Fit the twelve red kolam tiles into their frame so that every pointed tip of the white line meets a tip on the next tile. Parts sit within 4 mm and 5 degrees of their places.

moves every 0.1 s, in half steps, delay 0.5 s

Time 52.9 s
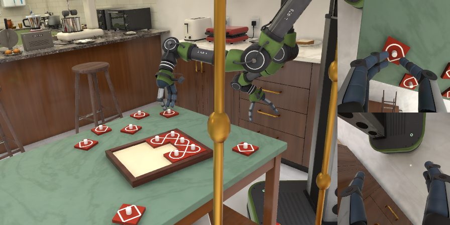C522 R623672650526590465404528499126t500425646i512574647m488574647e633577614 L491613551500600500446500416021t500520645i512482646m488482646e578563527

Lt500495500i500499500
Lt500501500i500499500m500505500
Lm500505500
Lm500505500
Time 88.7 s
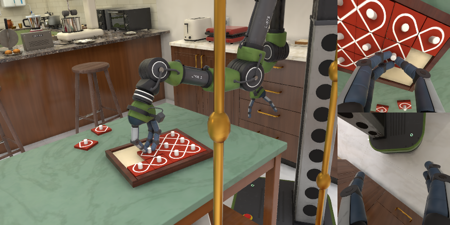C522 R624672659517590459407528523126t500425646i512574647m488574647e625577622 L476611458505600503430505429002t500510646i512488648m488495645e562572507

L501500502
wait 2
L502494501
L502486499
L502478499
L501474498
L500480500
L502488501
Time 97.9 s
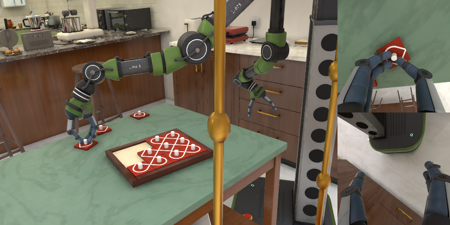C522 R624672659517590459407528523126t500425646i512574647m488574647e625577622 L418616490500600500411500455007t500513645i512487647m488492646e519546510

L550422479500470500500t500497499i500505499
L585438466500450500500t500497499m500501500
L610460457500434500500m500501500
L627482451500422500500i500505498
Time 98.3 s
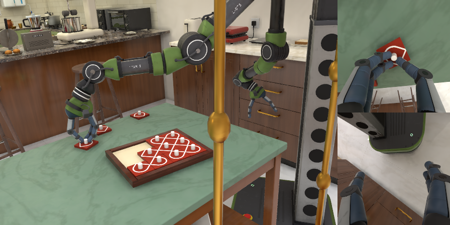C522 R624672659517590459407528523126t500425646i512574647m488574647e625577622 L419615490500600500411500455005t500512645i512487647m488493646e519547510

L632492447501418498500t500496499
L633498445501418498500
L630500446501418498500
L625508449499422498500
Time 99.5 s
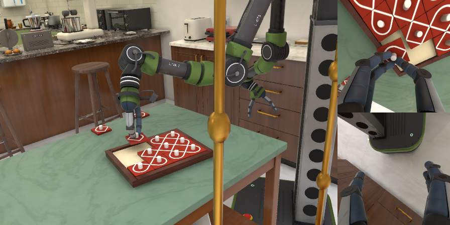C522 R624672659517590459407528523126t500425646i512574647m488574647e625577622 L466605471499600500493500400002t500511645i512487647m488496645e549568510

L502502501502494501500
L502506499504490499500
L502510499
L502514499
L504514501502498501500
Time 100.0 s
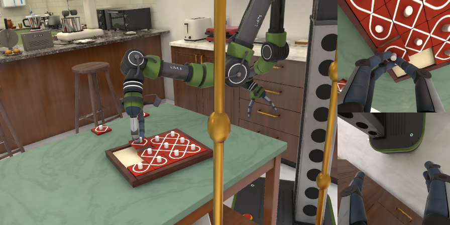C522 R624672659517590459407528523126t500425646i512574647m488574647e625577622 L468608470500600500497500400002t500511645i512487647m488496645e551569509

L506512502
L506508502
L504506501
hold
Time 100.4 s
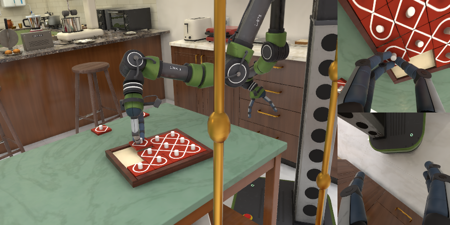C522 R624672659517590459407528523126t500425646i512574647m488574647e625577622 L468609470500600502501502400002t500511645i512487647m488496645e550568509

hold
hold
Lt500499499i500503499
Lt500499500i500500501
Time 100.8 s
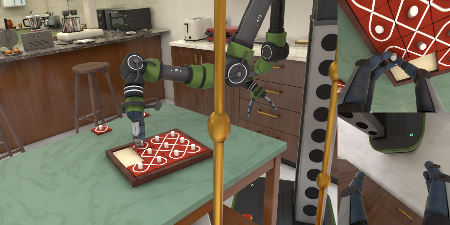C522 R624672659517590459407528523126t500425646i512574647m488574647e625577622 L469611470500600503502503400002t500511645i512488647m488496645e551569509

Lt500501500i500498500m500498500
Lt500503500i500497500m500497500
Lt500504500i500496499m500495500
Lt500509500i500492500m500488501
Lt500511500i500495500m500488501
Lt500510501
Lt500508501m500495501
hold
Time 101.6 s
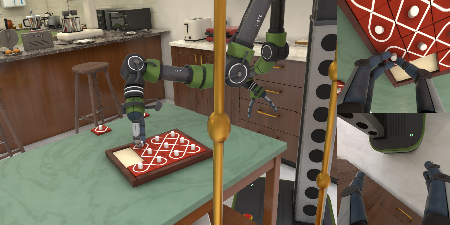C522 R624672659517590459407528523126t500425646i512574647m488574647e625577622 L469612470500600503502503400007t500513645i512485647m488493645e551569509

L501490502500502500500
L502472507m500499500
L500460529500512500500t500498500
L496460565499526502500t500496500
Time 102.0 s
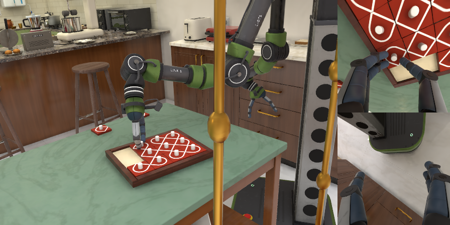C522 R624672659517590459407528523126t500425646i512574647m488574647e625577622 L469612470500600503502503400024t500522645i512480647m488482646e551569509

L491472602499540502500t500496500
L490484626499550502500t500497500
L490492636499554502500
L488496640499556502500
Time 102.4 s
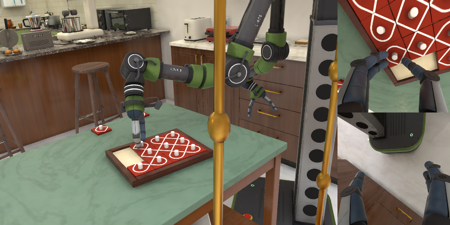C522 R624672659517590459407528523126t500425646i512574647m488574647e625577622 L469610471500600503501503400029t500526646i512480647m488480647e551569509

L488498640499556502500
L488500640500556500500
L488500640500556500500
L488500640500556500500
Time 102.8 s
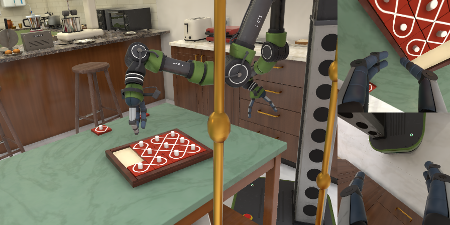C522 R624672659517590459407528523126t500425646i512574647m488574647e625577622 L467605487500600502478502402025t500522646i512480647m488480647e553570514

L488498640499554502500
L489498638499554502500
L490504635500554500500
L490512628500550500500
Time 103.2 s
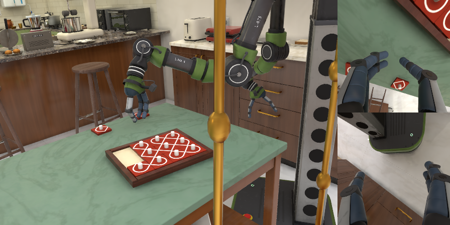C522 R624672659517590459407528523126t500425646i512574647m488574647e625577622 L465605511500600501448501415024t500521646i512480647m488480647e557572520

L491522602502540501500
L495534567502526501500
L499534533502514501500
hold
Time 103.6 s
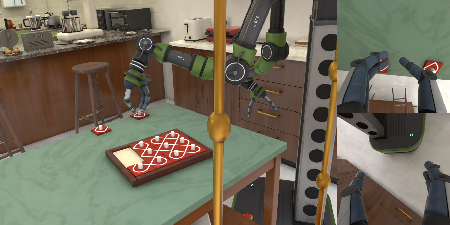C522 R624672660517590459407528523126t500425646i512574647m488574647e625577622 L462605538500600499421500439024t500521646i512480647m488480647e557571527

hold
hold
hold
hold
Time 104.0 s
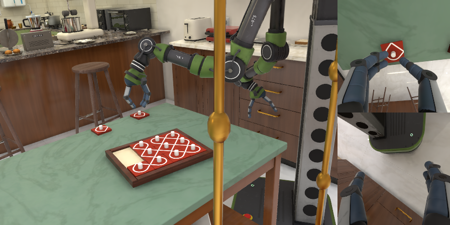C522 R624672660517590459407528523126t500425646i512574647m488574647e625577622 L461609551500600499411500454024t500521646i512480647m488480647e556571531

hold
hold
hold
L501500498
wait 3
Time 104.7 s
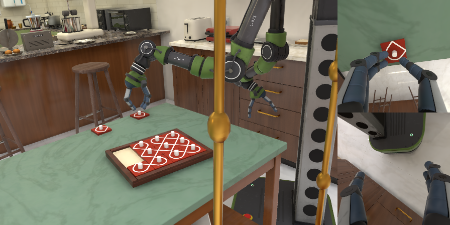C522 R624672660517590459407528523126t500425646i512574647m488574647e625577622 L461611552500600500411500455024t500521646i512480647m488480647e557571531

L501512498t500495500i500505500m500505500
L500524500i500506500m500506500
L500528500t500495500i500506500
L500520500t500495500i500506500m500506500
Lt500495500i500506500m500506500
Lt500495500i500506500m500506500
Lt500499500i500501500m500506500
Li500501499m500506500
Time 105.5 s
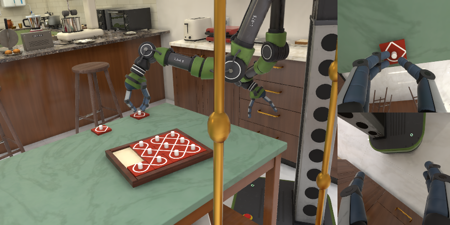C522 R624672660517590459407528523126t500425646i512574647m488574647e625577622 L460614552500600500411500455016t500517646i512484647m488484647e557571531

Lt500495498i500505498m500502499
Lt500493497i500507497m500502498
hold
L502496499i500507498
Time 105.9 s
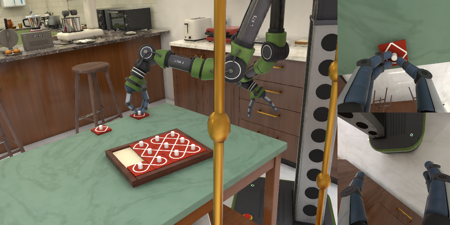C522 R624672660517590459407528523126t500425646i512574647m488574647e625577622 L460616552500600500411500455006t500513646i512488648m488491647e557571531

L502478499
L502458494
L500434473500490500500t500495499i500508497
L498424443500476500500
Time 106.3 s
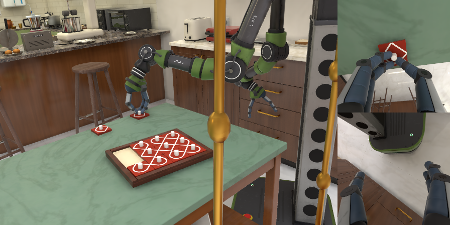C522 R624672660517590459407528523126t500425646i512574647m488574647e625577622 L460616552500600500411500455003t500512645i512489647m488495645e557571531

L496438407500458500500
L493460381500448500500
L491482364500440500500
L493492358500438500500
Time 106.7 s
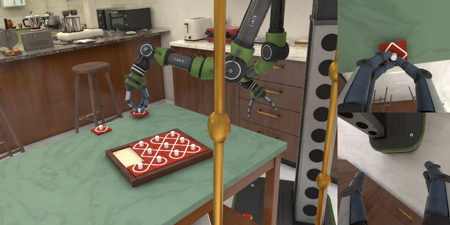C522 R624672660517590459407528523126t500425646i512574647m488574647e625577622 L460610551500600500411500454002t500511645i512488648m488495645e556571531

L493498358498436499500
L493498358498436499500
L493498358498436499500
L493498358498438499500
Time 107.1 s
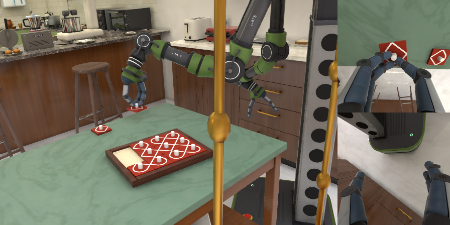C522 R624672660517590459407528523126t500425646i512574647m488574647e625577622 L459603536500600500423500436002t500511646i512488648m488495645e554570528

L493500358500438500500
L493498358500438500500
L494498357500436500500
L493498358498438499500
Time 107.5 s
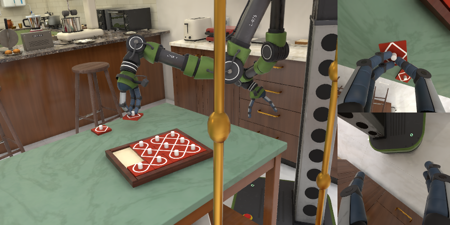C522 R624672659517590459407528523126t500425646i512574647m488574647e625577622 L458602512500600500452500412002t500511646i512488648m488495645e550569523

L493506367498440499500
L495514380498446499500
L498526412498460499500
L499530446498476499500
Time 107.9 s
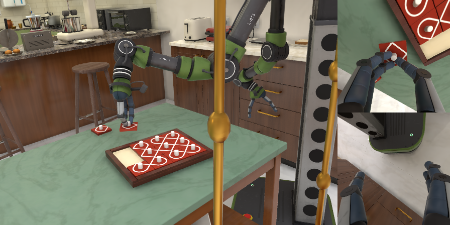C522 R624672659517590459407528523126t500425646i512574647m488574647e625577622 L457602489500600501487501401002t500511646i512488648m488495645e544566516

L501524475
L502512492499496502500
L502502499499498502500
hold
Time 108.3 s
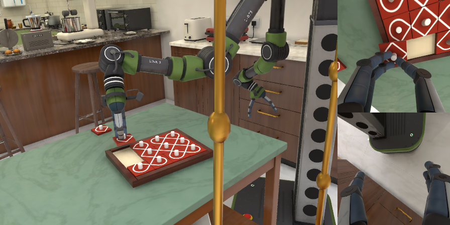C522 R624672659517590459407528523126t500425646i512574647m488574647e625577622 L455605465500600501524501403002t500511646i512488648m488495645e534558504

hold
hold
hold
L501496502
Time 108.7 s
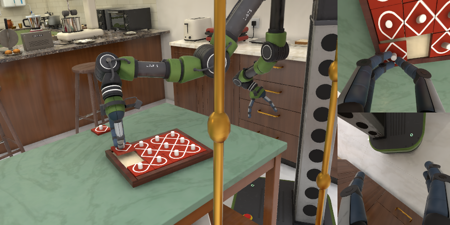C522 R624672659517590459407528523126t500425646i512574647m488574647e625577622 L455608461500600500529500404002t500511646i512488648m488495645e533557503

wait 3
L504500499504500501500
L507504498506498500500
L507510498506498500500
L506514500
L504514501
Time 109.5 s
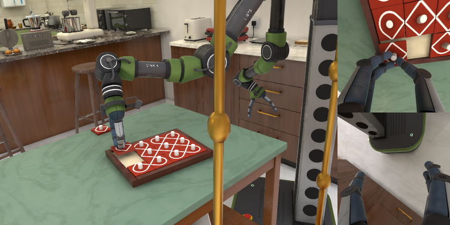C522 R624672659517590459407528523126t500425646i512574647m488574647e625577622 L455608462500600500529500404002t500511646i512488648m488495645e533557503

L501512502
L499508504
L499506504
hold
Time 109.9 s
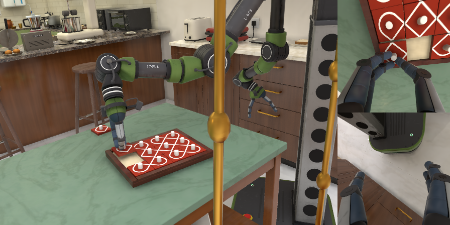C522 R624672659517590459407528523126t500425646i512574647m488574647e625577622 L456610461500600503530503405002t500511646i512488648m488495645e533557502

hold
hold
Lt500498499i500504499
Lt500499500i500500501
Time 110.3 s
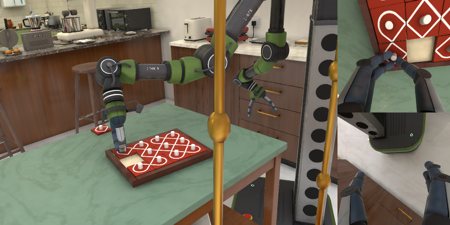C522 R624672659517590459407528523126t500425646i512574647m488574647e625577622 L455612462500600503530503405002t500511646i512488648m488495645e533557502

Lt500502500i500498500m500498500
Lt500503500i500497499m500497500
Lt500504500i500496499m500495500
Lt500508500i500493500m500490501
Lt500510500i500493500m500488501
Lt500510500i500496500
Lt500508500
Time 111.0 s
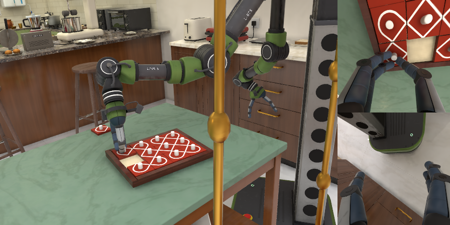C522 R624672659517590459407528523126t500425646i512574647m488574647e625577622 L455612462500600503530503405005t500513646i512487648m488495645e533557502

hold
L502490501
L501472504500502500500t500501500i500500499m500499500
L491460522499510502500t500498500
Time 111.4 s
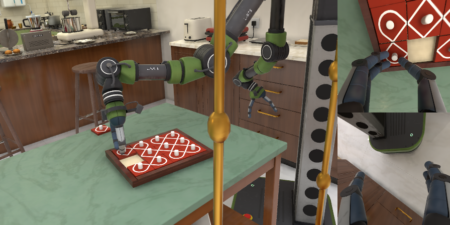C522 R624672659517590459407528523126t500425646i512574647m488574647e625577622 L455612462500600503530503405021t500520645i512480647m488484646e533557503

L475460551499524502500t500496500
L460470582499536502500t500496500
L449482604498546501500t500497500
L444492615498550501500
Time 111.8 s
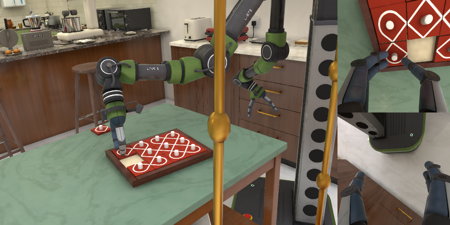C522 R624672659517590459407528523126t500425646i512574647m488574647e625577622 L455611462500600503530503405029t500526645i512480647m488481646e533557503

L441496618498552501500
L441498618499552502500
L441498616499552502500
L443498617499552502500
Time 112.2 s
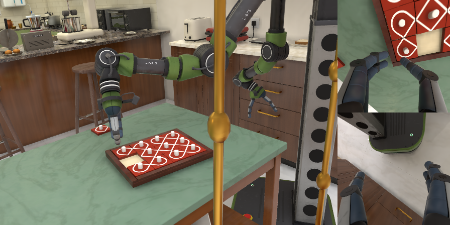C522 R624672659517590459407528523126t500425646i512574647m488574647e625577622 L449605473500600503512503401025t500522645i512480646m488480646e531557507

L441498618499552502500
L444502615499550502500
L449512606499546502500
L460522582499536502500
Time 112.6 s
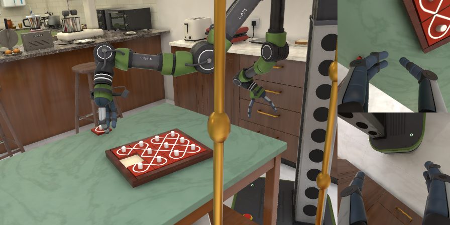C522 R624672659517590459407528523126t500425646i512574647m488574647e625577622 L439605493500600501482501402024t500521645i512480646m488480646e528556515

L474532553499524502500
L489530524
L498520508
hold
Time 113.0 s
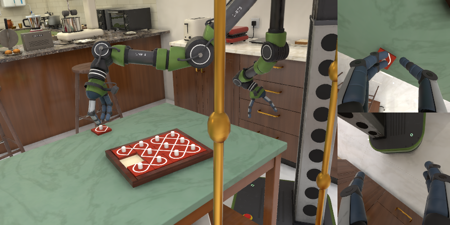C522 R624672659517590459407528523126t500425646i512574647m488574647e625577622 L430605510500600501457501410024t500521645i512480646m488480646e525553521

hold
hold
L502498501
L502500501t500496500i500504500m500503500
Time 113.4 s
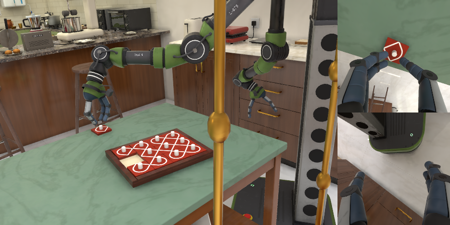C522 R624672659517590459407528523126t500425646i512574647m488574647e625577622 L426611519500600500445500417024t500521645i512480646m488480646e521549526

L500512500m500504500
L501526498t500495500i500504500
L501528498t500496500i500504500m500504500
L502520499t500496500i500504500m500504500
Lt500495500i500504500m500504500
L502502499t500495500i500505500m500504500
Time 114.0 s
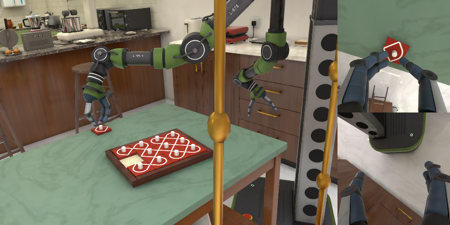C522 R624672659517590459407528523126t500425646i512574647m488574647e625577622 L425611519500600500445500416023t500520645i512481646m488481646e521549526

Lt500495500i500505500m500504500
Lt500501500i500499500m500504500
Lm500504500
Li500500499m500504500
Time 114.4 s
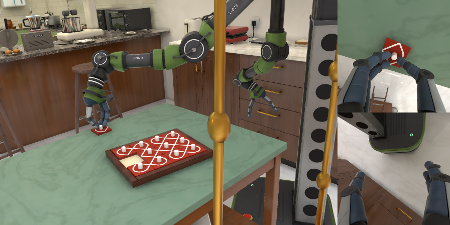C522 R624672659517590459407528523126t500425646i512574647m488574647e625577622 L425615519500600500445500416012t500515645i512486646m488486646e521549526

Lm500504501
L502496501t500497499i500502499m500500499
L502478501t500494498i500504499m500501499
L506456495
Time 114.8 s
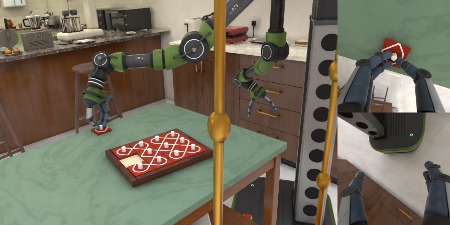C522 R624672659517590459407528523126t500425646i512574647m488574647e625577622 L425616519500600500445500416006t500512646i512487647m488490646e521549526

L515432475i500505499
L529424450500502500500t500497499i500506498m500501499
L546438420500504500500
L559462396
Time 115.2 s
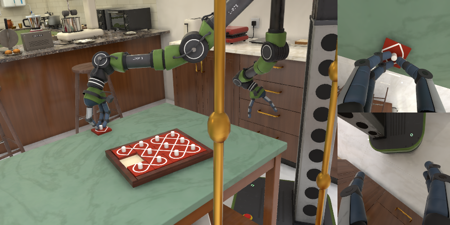C522 R624672659517590459407528523126t500425646i512574647m488574647e625577622 L425616519500600500445500416005t500513645i512487646m488494647e521549526

L568484380501504498500
L569494376500504500500
L569498376500506500500
L569498376
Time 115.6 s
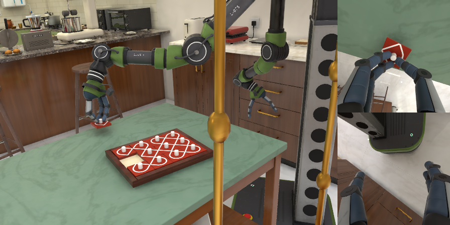C522 R624672660517590459407528523126t500425646i512574647m488574647e625577622 L427607516499600500445500417003t500510645i512487647m488494646e523552524

L570498374500504500500
L572500375500504500500
L572500375500504500500
L569500376498504499500
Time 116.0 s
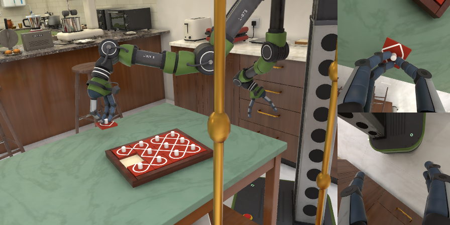C522 R624672659517590459407528523126t500425646i512574647m488574647e625577622 L437602497500600500443500418002t500511645i512487647m488495645e533559516

L567506384498504499500
L560514394498504499500
L545528424
L528532452500502500500
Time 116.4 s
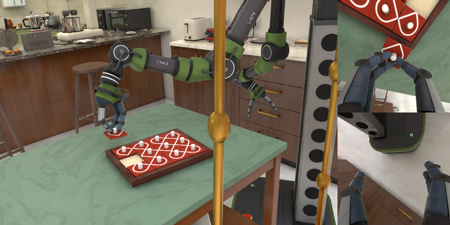C522 R624672659517590459407528523126t500425646i512574647m488574647e625577622 L449602476499600501441500420002t500511645i512487647m488495645e542564509

L514526479
hold
hold
hold
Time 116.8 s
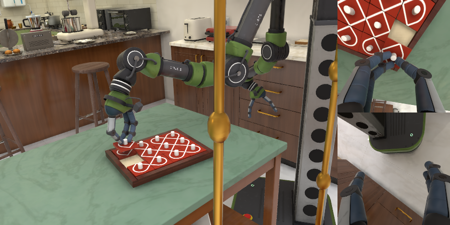C522 R624672659517590459407528523126t500425646i512574647m488574647e625577622 L460604456500600500439500421002t500511645i512487647m488495645e549567503

hold
L502502501503500497500
L500506500506500493500
L501510498508500494500
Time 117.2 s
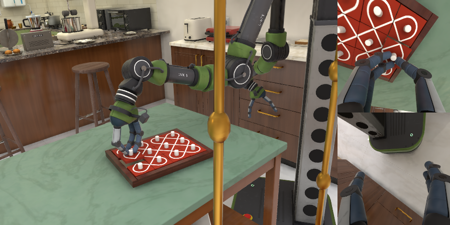C522 R624672659517590459407528523126t500425646i512574647m488574647e625577622 L463608450500600501438500422002t500511645i512487647m488495645e551567501

L500514500
L502514501502500499500
L502514501
L502508501
L502504501
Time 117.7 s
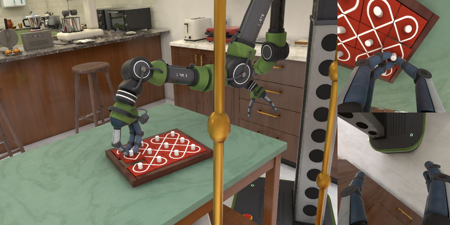C522 R624672659517590459407528523126t500425646i512574647m488574647e625577622 L463609450501600502438502422002t500511645i512487647m488495645e550567501

hold
hold
hold
hold
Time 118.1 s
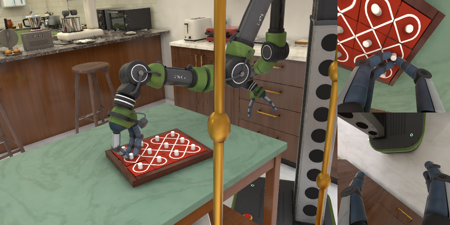C522 R624672659517590459407528523126t500425646i512574647m488574647e625577622 L463611450503600504438505422002t500511645i512487647m488495645e549566500

L504502501
Lt500498499i500507497
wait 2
Lt500499500i500503499
Lt500499500i500499500
Lt500501500i500498500m500498500
Lt500503500i500497500m500497500
